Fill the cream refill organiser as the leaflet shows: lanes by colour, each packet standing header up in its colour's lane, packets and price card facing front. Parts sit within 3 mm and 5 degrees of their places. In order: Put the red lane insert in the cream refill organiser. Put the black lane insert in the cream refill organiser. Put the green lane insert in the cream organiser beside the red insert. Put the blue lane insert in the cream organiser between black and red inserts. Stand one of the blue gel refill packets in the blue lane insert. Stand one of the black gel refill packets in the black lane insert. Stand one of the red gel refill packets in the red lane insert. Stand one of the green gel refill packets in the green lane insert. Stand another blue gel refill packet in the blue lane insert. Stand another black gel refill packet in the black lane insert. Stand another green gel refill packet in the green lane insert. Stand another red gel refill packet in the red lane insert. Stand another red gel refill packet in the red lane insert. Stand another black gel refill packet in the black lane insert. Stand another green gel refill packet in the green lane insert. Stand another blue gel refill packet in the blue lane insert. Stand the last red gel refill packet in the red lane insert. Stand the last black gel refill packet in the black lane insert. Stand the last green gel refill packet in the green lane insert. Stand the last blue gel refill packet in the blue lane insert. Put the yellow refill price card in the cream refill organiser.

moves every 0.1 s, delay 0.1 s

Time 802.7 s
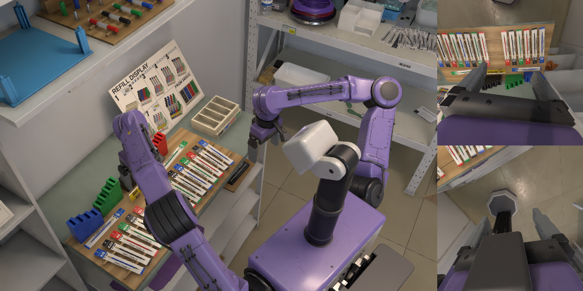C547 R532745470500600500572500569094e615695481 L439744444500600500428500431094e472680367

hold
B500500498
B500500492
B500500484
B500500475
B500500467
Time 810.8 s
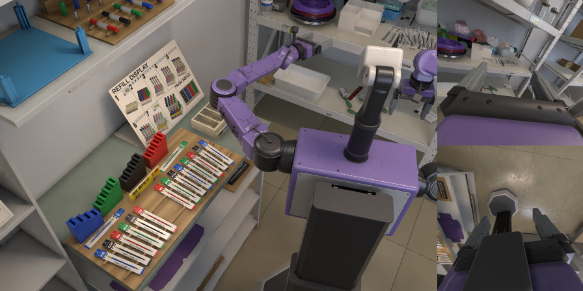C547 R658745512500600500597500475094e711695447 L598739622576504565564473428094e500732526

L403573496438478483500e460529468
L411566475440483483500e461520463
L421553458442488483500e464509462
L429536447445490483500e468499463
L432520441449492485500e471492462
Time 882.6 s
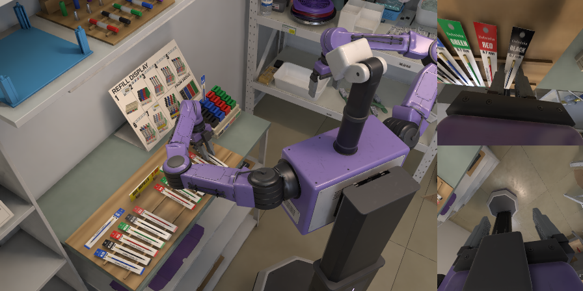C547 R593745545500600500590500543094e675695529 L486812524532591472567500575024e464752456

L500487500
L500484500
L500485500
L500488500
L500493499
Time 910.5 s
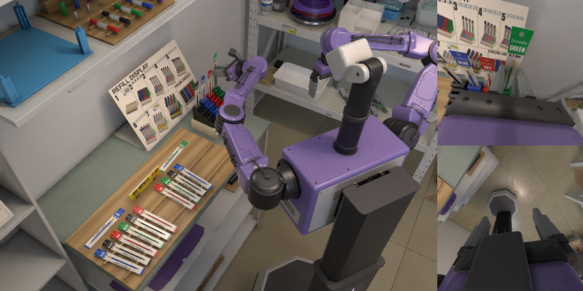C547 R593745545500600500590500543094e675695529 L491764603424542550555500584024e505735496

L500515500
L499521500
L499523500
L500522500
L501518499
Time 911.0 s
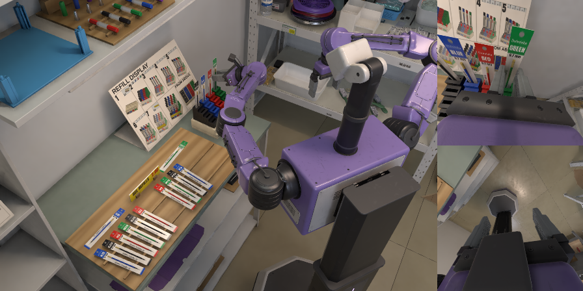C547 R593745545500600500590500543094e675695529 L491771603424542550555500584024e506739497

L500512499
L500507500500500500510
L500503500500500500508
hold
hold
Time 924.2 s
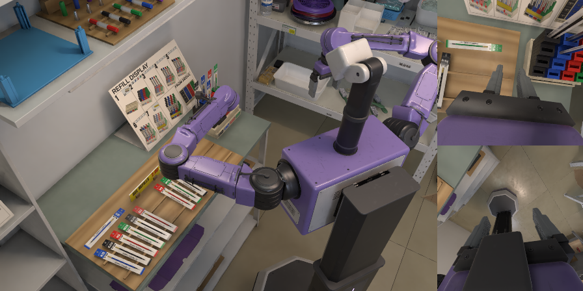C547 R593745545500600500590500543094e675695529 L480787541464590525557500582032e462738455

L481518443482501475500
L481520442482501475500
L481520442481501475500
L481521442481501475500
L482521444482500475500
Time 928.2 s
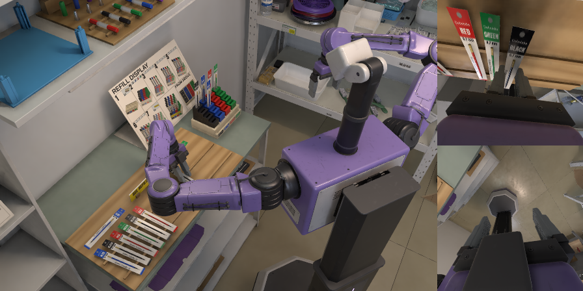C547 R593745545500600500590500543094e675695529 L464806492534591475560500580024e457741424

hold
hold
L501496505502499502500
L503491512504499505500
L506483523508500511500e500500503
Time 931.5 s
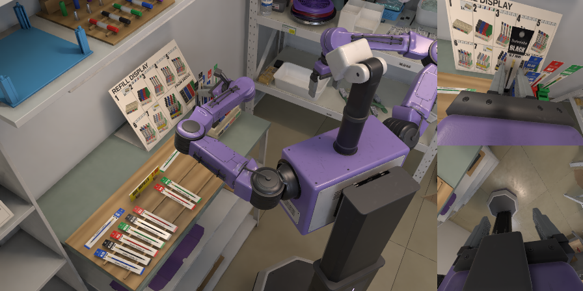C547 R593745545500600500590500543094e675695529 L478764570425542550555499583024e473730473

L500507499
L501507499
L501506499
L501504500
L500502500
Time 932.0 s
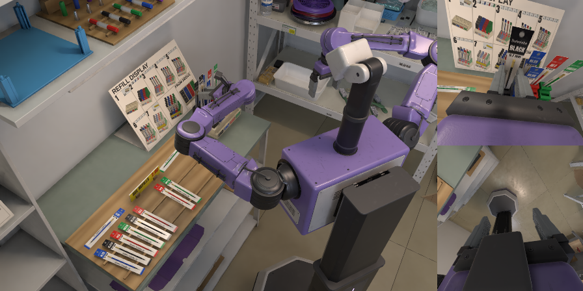C547 R593745545500600500590500543094e675695529 L478767570425542550555499583024e473731473

hold
hold
hold
L500502500
L500505500
L499510500
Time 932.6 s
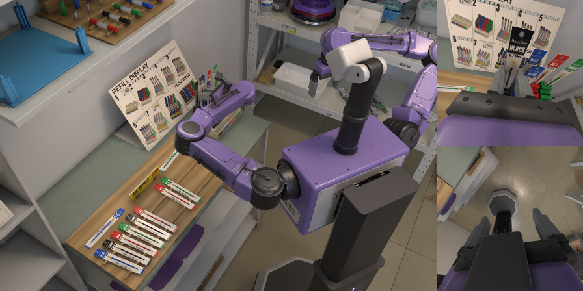C547 R593745545500600500590500543094e675695529 L478768570425542550555499583024e473732473

L499515500
L499521500
L500523500
L500522500
L500518500
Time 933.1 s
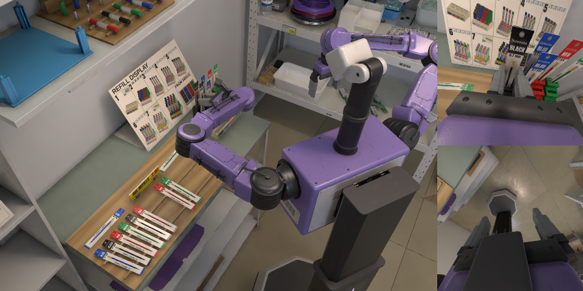C547 R593745545500600500590500543094e675695529 L478776570425542550555499583024e474735474

L500512500
L500507500500500500510
L500502500500500500508
hold
hold
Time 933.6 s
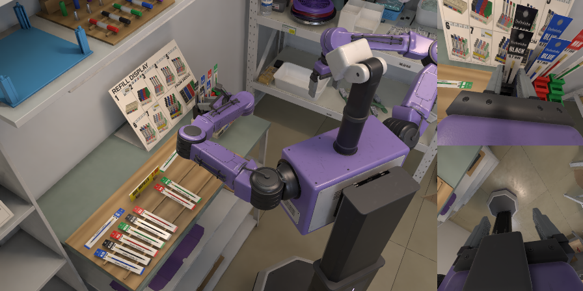C547 R593745545500600500590500543094e675695529 L478780570425542550555499583032e474738475

L500500499
hold
hold
hold
L503499499
L506499496
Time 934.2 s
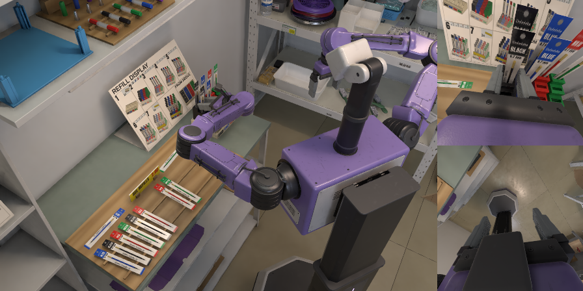C547 R593745545500600500590500543094e675695529 L478780570425542550555499583032e474738475

L510498491499500499500
L512499485498500498500
L510501477495500494500
L506504469493500489500
L497506461489500484500e478502468
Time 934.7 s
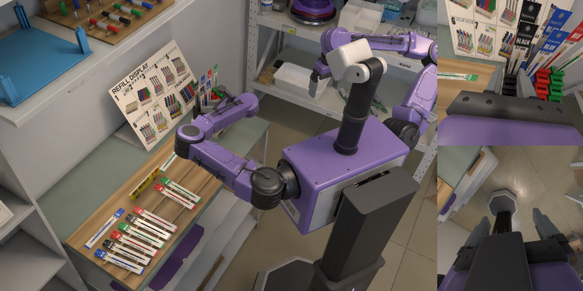C547 R593745545500600500590500543094e675695529 L483780563427548549555500583032e473736473

L489509455486500479500
L483511450484500476500
L482511449483500475500
L482511448482501475500
L483511448482501475500
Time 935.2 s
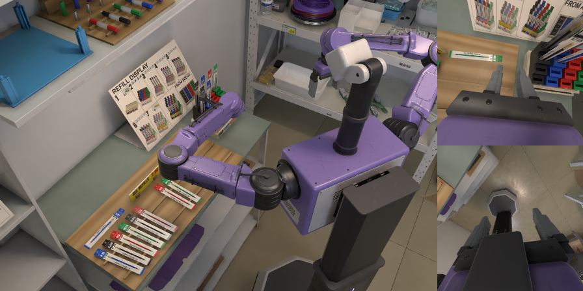C547 R592745544500600500590500543094e675695529 L477785541449579534556500583032e462737454

L483513446483501474500
L483515445483500474500
L482517444482500474500
L481519444482500474500
L481520443482500474500
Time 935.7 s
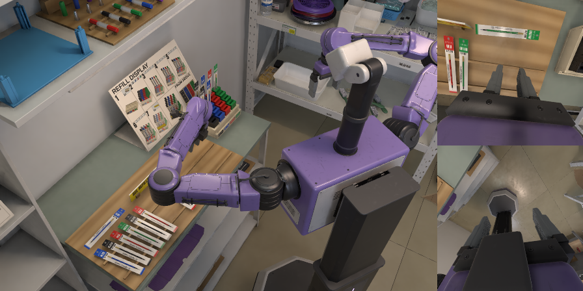C547 R593745544500600500590500543094e675695529 L469792516487599509557500582032e457738431

L482521443482500475500
L483521445483501476500
L484521449484501477500
L486521459487500481500
L489519470490500486500
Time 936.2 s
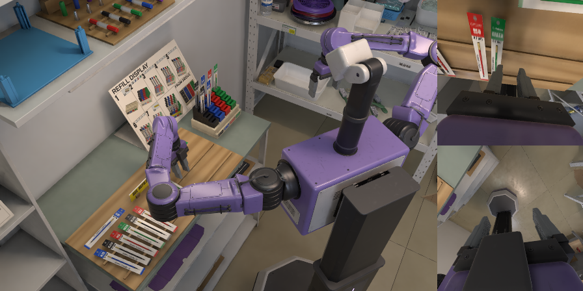C547 R593745544500600500590500543094e675695529 L461801491525595482558500582032e458739418

L494515482494500492500
L498510491
L500505497
L500502499
hold
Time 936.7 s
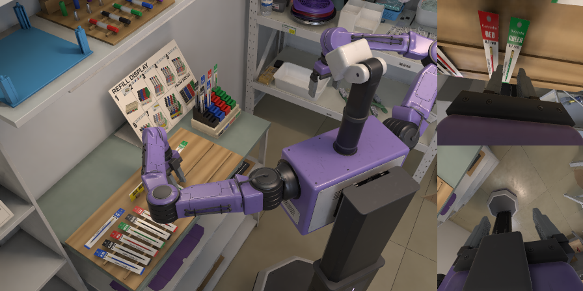C547 R593745545500600500590500543094e675695529 L459807484534591476558500582032e458741417

L499501500
hold
L500500500
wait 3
L500501500
L500503500
L500505500
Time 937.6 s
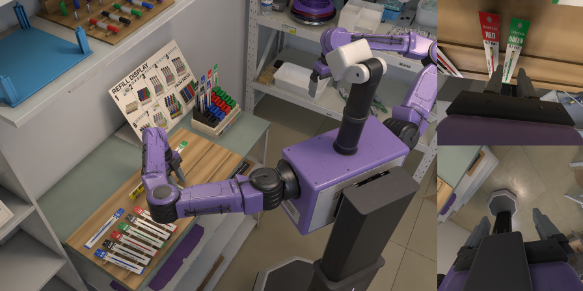C547 R593745545500600500590500543094e675695529 L458807484534591476558500582032e458741417

L500507500
L501509500
L501510499
L500508499
L500505500
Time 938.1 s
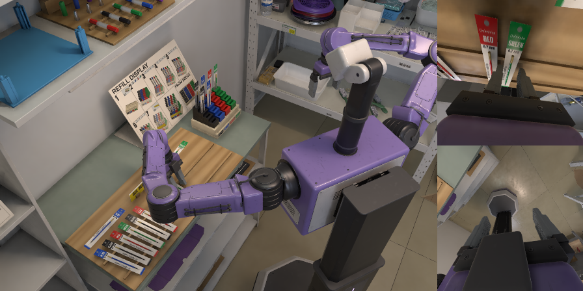C547 R593745545500600500590500543094e675695529 L459811484534591476558500582032e458741418

hold
L500501500
hold
L500500500500500500483
hold
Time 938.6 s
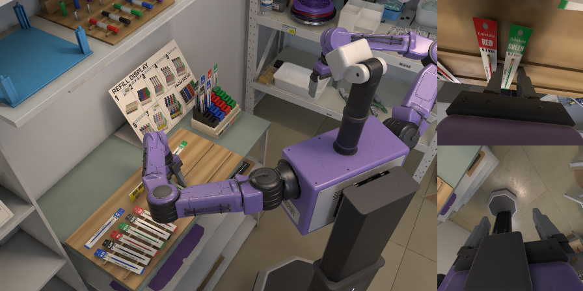C547 R593745545500600500590500543094e675695529 L458812484534591476558500582032e458742418

hold
hold
L500498500
L500494500
L500489500
L500485500
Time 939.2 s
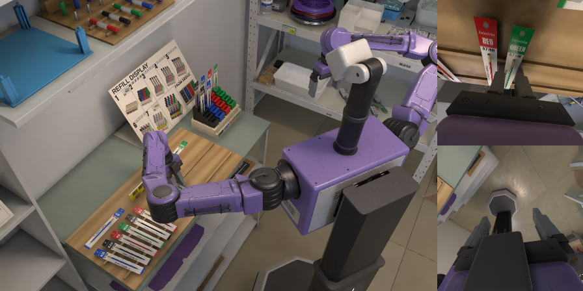C547 R593745545500600500590500543094e675695529 L458811484534591476558500582024e458741418

L500485500
L500486500
L500490500
hold
hold
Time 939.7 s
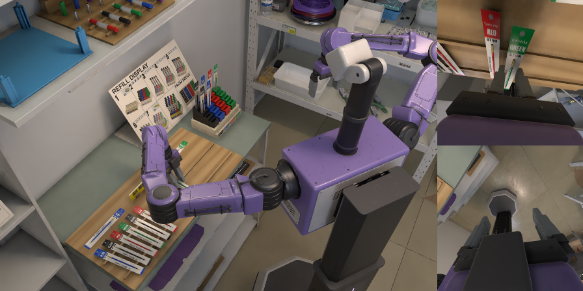C547 R593745545500600500590500543094e675695529 L458805484534591476558500582024e458740417

hold
L502497505501500501500
L505494511502500503500
L510489523505500507500
L514484533507500511500
Re501500500 L518478544510500514500e498500517
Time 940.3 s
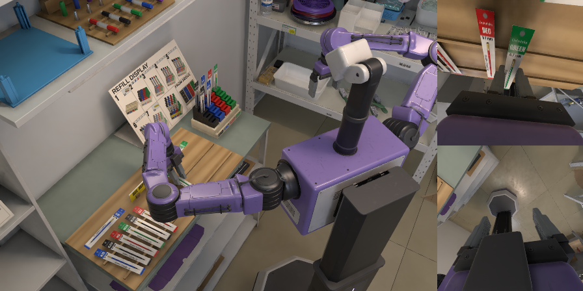C547 R592745544500600500590500543094e675695529 L460803488531593478557500582024e458740418

L520474551512500516500
L522472555513499517500
L522471556513499518500
L523471556513500518500
L523470556513500518500
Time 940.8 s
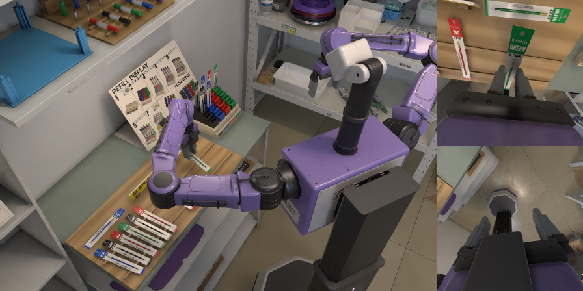C547 R593745545500600500590500543094e675695529 L469791512506600496557500582024e457738431

L523471556513500518500
L523472557513499519500
L523475558513500519500e516489550
L523477559514500519500e520490550
L524480559514500519500e525491551
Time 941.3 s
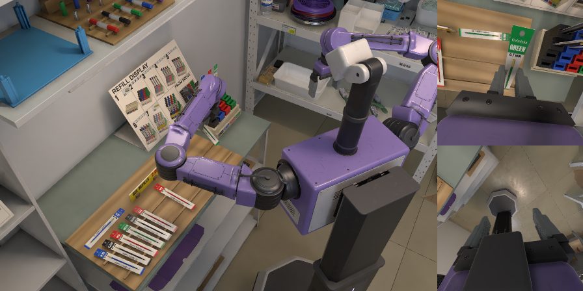C547 R593745544500600500590500543094e675695529 L480778538476596516556501583024e461733453

L524482560514500520500
L525484561514500520500
L525484561514500520500
L525484561514500520500
L524483560514500520500
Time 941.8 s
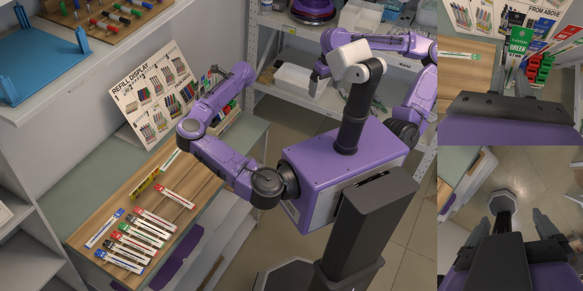C547 R593745545500600500590500543094e675695529 L492769567448578535556500583024e476728476

L520485557513500520500
L513489552512500519500
L504494544511500516500
L496498535509501513500
L491501522507501508500
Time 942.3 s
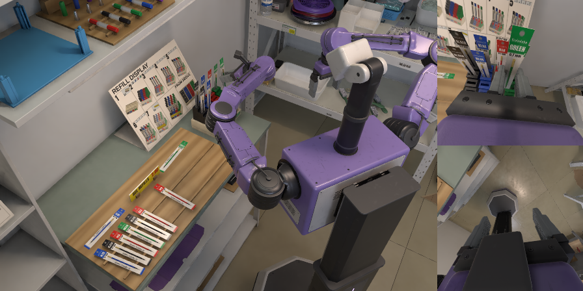C547 R593745545500600500590500543094e675695529 L500763593428551547555500584024e499728493

L489503512504500505500
L492503504
L495502502
hold
hold
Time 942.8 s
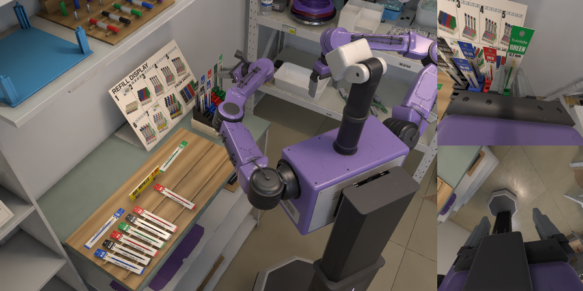C547 R592745545500600500590500543094e675695529 L497763599425542550555499583024e504732496

hold
hold
L499500499
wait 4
L500502500
L500504499
L501506499
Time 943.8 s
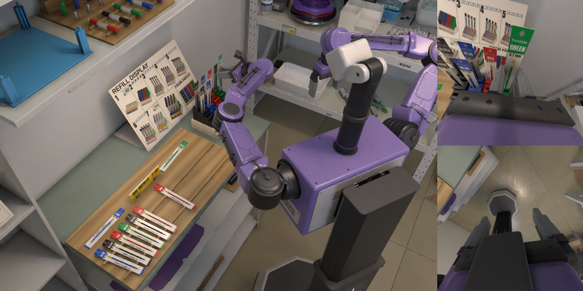C547 R593745545500600500590500543094e675695529 L497764599424542550555499584024e504732496

L500507499
L500507499
L500506499
L500504500
hold
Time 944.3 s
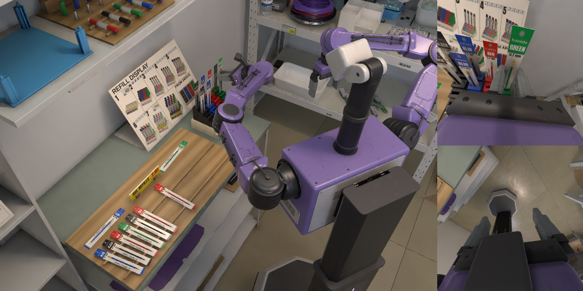C547 R593745545500600500590500543094e675695529 L497767599424542550555499584024e504733496

hold
hold
L500502500
L500505500
L500511500
L499516500
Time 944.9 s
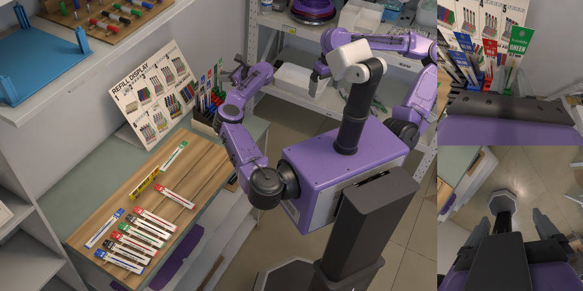C547 R593745545500600500590500543094e675695529 L497768599424542550555499584024e504734496

L499520500
L499522500
L500521500
L501518500
L501512500
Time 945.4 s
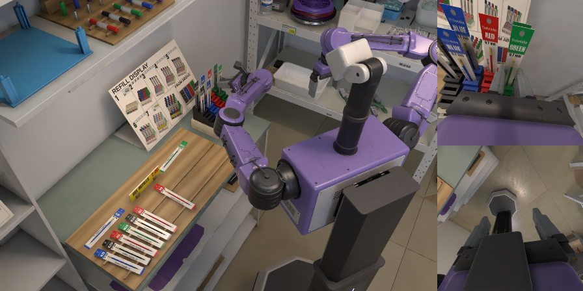C547 R593745545500600500590500543094e675695529 L497777599424542550555499584024e505739496

L500507500500501500510
L500502500500500500508
L500501499
hold
hold
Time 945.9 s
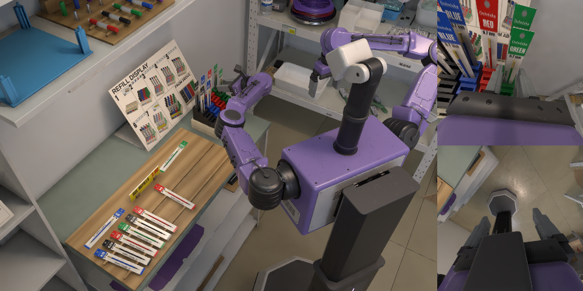C547 R593745545500600500590500543094e675695529 L497780599424542550555499583032e505740496

hold
L502499498
L505499496
L509498490
L512498484499501498500
L508500473496500495500e476492490
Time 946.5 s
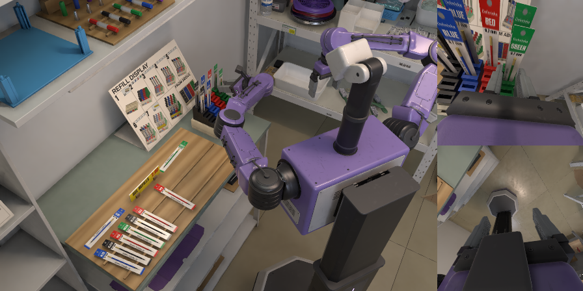C547 R593745545500600500590500543094e675695529 L499780597424542550555499583032e504739496

L500503463493500490500
L488505452490500486500
L479507445488500482500
L473509439486499480500
L472509437485499479500
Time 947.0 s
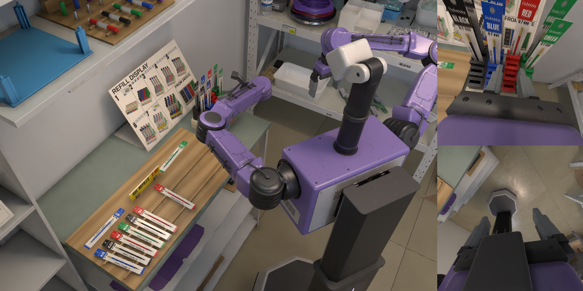C547 R593745545500600500590500543094e675695529 L498782579434559545556500583032e487735486

L472509436485499479500
L472509436485500478500
L472509435485500478500
L472510435485500478500
L472512435485499479500
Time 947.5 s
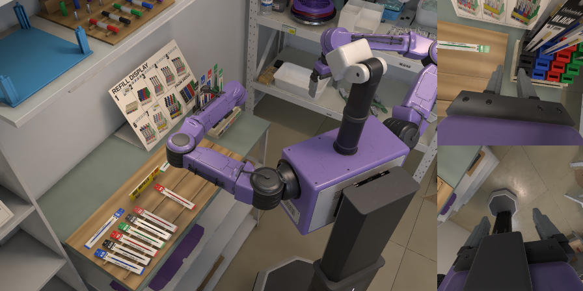C547 R593745545500600500590500543094e675695529 L485786550459586528556500583032e465736461

L473513436485499480500
L473514437486500480500
L473515437486500480500
L473516437487500480500
L473516437487500480500
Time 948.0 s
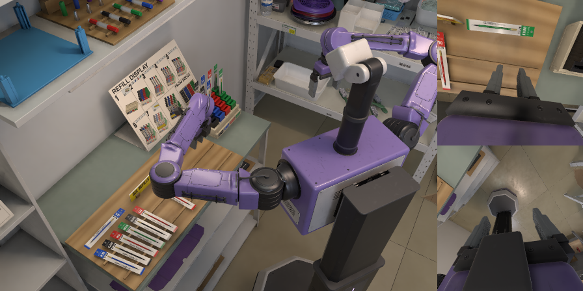C547 R593745545500600500590500543094e675695529 L472792520489599507556500583032e457738435

L473516436486500480500
L473515437486500481500
L475515440487500481500
L476516444488500483500
L480517453490500486500
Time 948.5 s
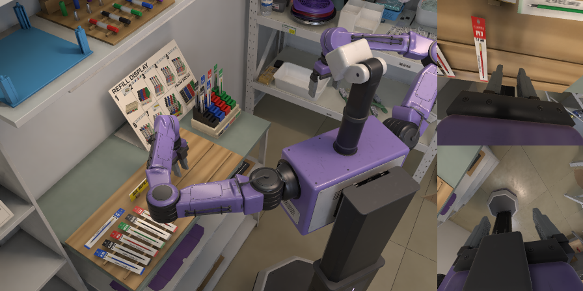C547 R593745545500600500590500543094e675695529 L459799491520597487556500583032e458739415

L485517465492500489500
L491514479
L496510490498500497500
L499505497
L500503499
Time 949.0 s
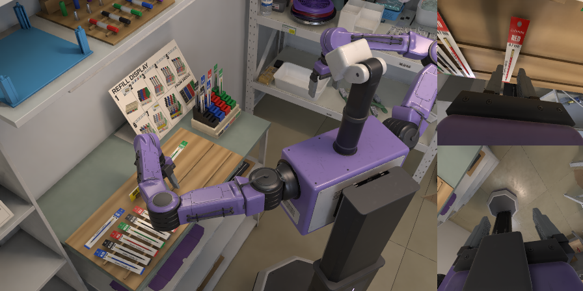C547 R592745545500600500590500543094e675695529 L453806476535591477556500583032e459739411

hold
hold
hold
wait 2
L500501500
L500502500
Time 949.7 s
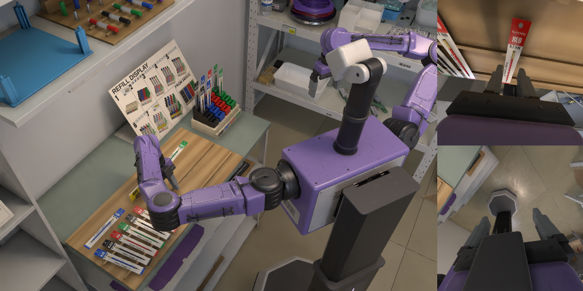C547 R593745545500600500590500543094e675695529 L453807476535591477556500583032e459740411

L499505500
L499507500
L499509500
L500509500
L500508500
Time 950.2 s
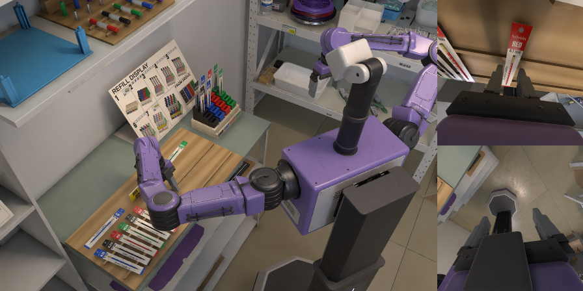C547 R593745545500600500590500543094e675695529 L453810476535591477556500583032e459740411

L500506500
hold
hold
L500500500
L500500500499500500483
hold
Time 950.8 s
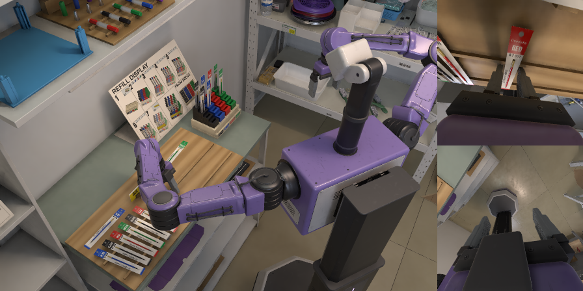C547 R593745545500600500590500543094e675695529 L453812476535591477556500583032e459740412

hold
hold
L500498500
L500494500
L500489500
L500485500
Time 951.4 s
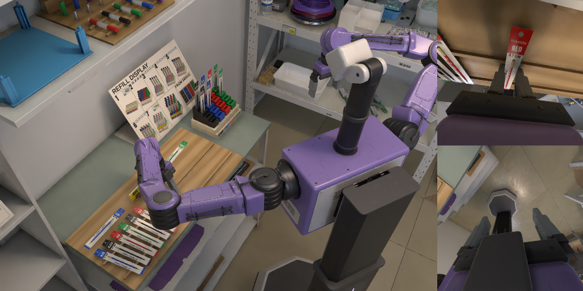C547 R593745545500600500590500543094e675695529 L453811476535590476556500583024e459740412

L500484500
L501486500
L501490500
hold
hold
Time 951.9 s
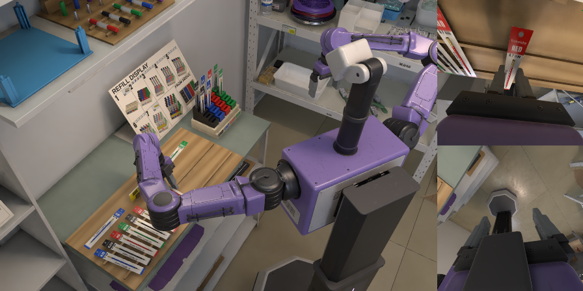C547 R593745545500600500590500543094e675695529 L453805476535591476556500583024e459739411

hold
L502497505502500502500
L505493513503500504500
L510487526506500509500
L516481537508500512500
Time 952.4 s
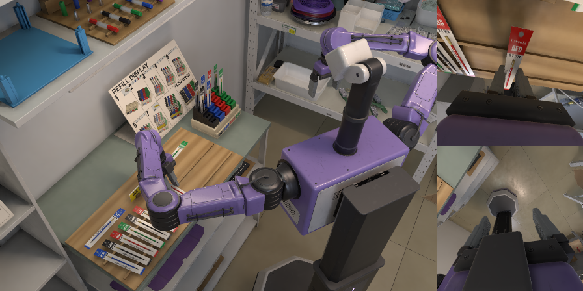C547 R592745544500600500590500543094e675695529 L454803479532592478556500583024e459739411

Re501500500 L520475549511500516500e497499515
L523471556513499518500
L524470559513499519500
L524468560514500520500
L524468561514500520500
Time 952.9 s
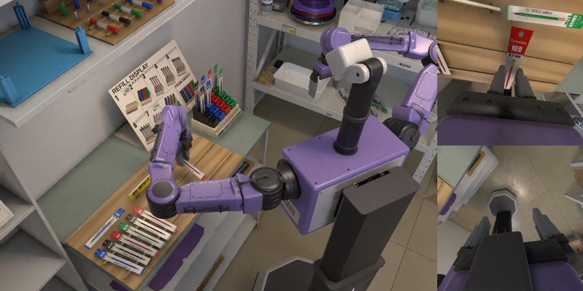C547 R593745544500600500590500543094e675695529 L463791503505600496555501583024e457738420

L524468561514500520500
L524469561514500520500
L525471561514500520500
L526475563514500521500e513491556
L526479564514500521500
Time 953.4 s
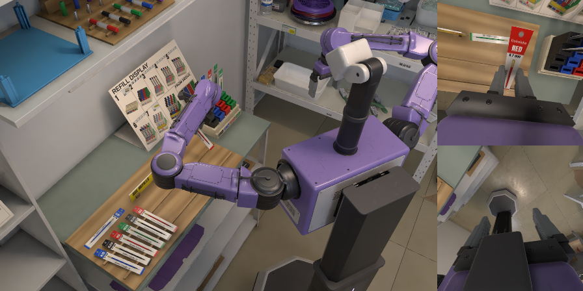C547 R593745545500600500590500543094e675695529 L475776532473595518555500584024e458733442

L526481565514501522500
L526482565515501522500
L527482565515500522500
L527483565515500522500
L524483563514500522500
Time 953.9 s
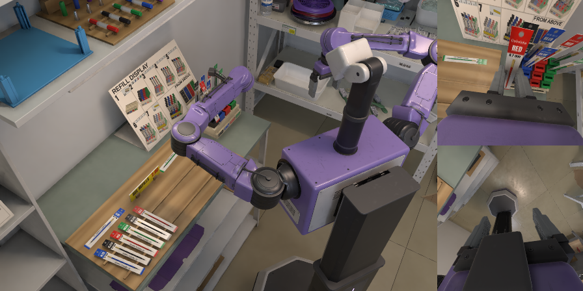C547 R593745545500600500590500543094e675695529 L488767562443574537555500584024e471728469

L518486560514501521500
L508491550512501518500
L498496540510501515500
L491500525506500511500
L489503514504500507500
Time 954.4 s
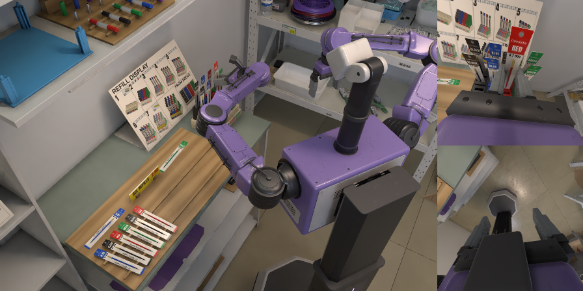C547 R593745545500600500590500543094e675695529 L493762587426546549555500584024e490727488

L491503506
hold
L497501500
hold
hold
hold
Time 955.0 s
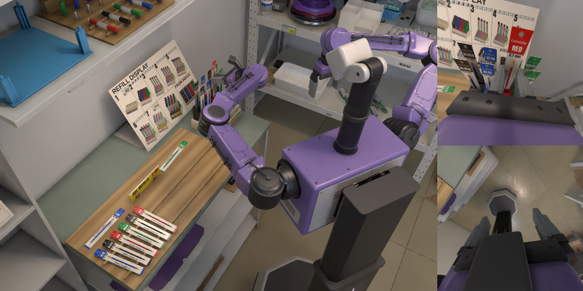C547 R593745545500600500590500543094e675695529 L491763589424542550555501584024e492729489

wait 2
L500501500
L501504500
L501506500
L501507500
L501507500
L501506499
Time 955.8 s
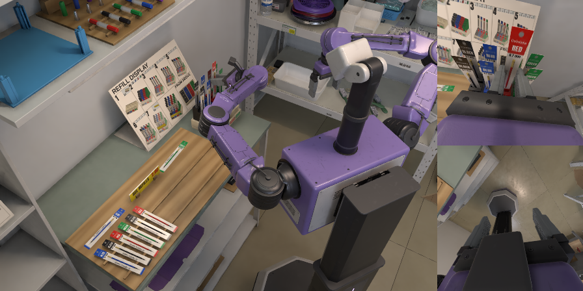C547 R593745545500600500590500543094e675695529 L491765589424542549555501584024e492730490

L501504499
hold
hold
L500500500
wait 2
L500502500
L499505500
